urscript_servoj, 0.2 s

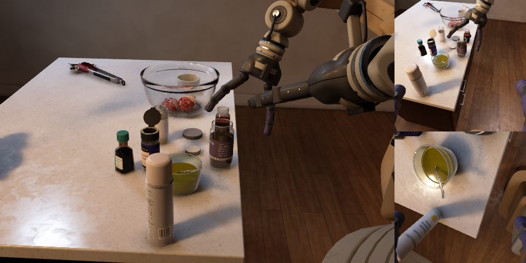R joints 138 81 -122 131 -71 8 -47, 350 -364 189, 37 26 -89, -91 -11 -40, 126, tips 0 -74 146, 0 74 147. L joints 95 29 -44 142 -72 0 -131, 275 -8 378, 22 -84 -50, -96 -27 3, 126, tips 0 75 146, 0 -74 147. Torso joints 593. Camera 386 535 581, 6 -90 -43, -100 -7 1
servoj([2.4013, 1.4191, -2.1281, 2.2893, -1.2370, 0.1352, -0.8223]) # right
rq_move(0) # right
set_thumb([0.000, -0.074, 0.146]) # right
set_index([0.000, 0.074, 0.147]) # right
servoj([1.6551, 0.5063, -0.7654, 2.4736, -1.2481, -0.0046, -2.2943]) # left
rq_move(0) # left
set_thumb([0.000, 0.075, 0.146]) # left
set_index([0.000, -0.074, 0.147]) # left
set_torso([0.593])

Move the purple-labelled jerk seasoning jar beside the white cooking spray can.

servoj([2.5334, 1.3179, -2.2369, 2.2922, -1.3198, 0.1073, -1.1229]) # right
